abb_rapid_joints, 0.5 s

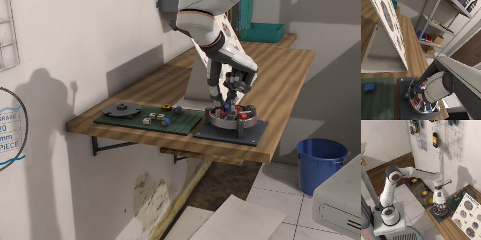R joints -15 17 110 -63 85 113, 557 -17 78, 11 -3 -99, -21 -98 1, 4, tips 21 48 177, 23 82 178, 10 64 89, -14 60 79, -31 60 72. Torso joints 491. Base. Camera -137 880 473, 65 -67 -37, -72 -69 -1
MoveAbsJ [-14.9,16.6,110.3,-62.6,84.7,113.2], vmax, fine, tool0;
g_MoveTo 4.0;
Set_thumb [21.2,47.7,176.5];
Set_index [22.6,81.7,178.4];
Set_middle [9.5,64.3,89.0];
Set_ring [-14.5,60.1,79.5];
Set_little [-31.3,59.5,71.9];
Set_torso [491.2];
Set_base [0.0,0.0,0.0];

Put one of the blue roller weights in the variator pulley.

MoveAbsJ [-14.8,17.1,110.6,-62.4,83.8,114.1], vmax, fine, tool0;
g_MoveTo 0.0;
Set_thumb [22.3,53.4,174.5];
Set_index [23.6,75.4,176.3];
Set_middle [9.4,64.3,88.9];
Set_ring [-14.8,60.5,79.0];
Set_little [-30.7,59.4,71.9];
